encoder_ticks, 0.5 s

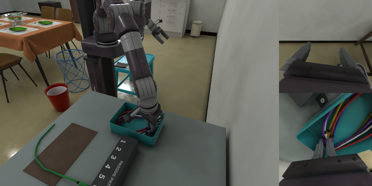R joints 43 40 60 36 15 49 -118, 421 -464 42, 9 19 -98, -90 43 0, 12. L joints 96 42 28 114 84 52 -12, 208 463 100, 79 -4 -61, -14 -98 -11, 94. Torso joints 746. Base. Camera 552 -912 559, -31 74 -59, 92 39 0
2537,2498,2731,2462,2223,2602,700,12,3137,2525,2365,3342,3002,2636,1908,94,746,0,0,2048

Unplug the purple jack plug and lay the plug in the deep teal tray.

2540,2494,2733,2463,2229,2601,693,24,3137,2525,2365,3342,3002,2636,1908,94,746,0,0,2048
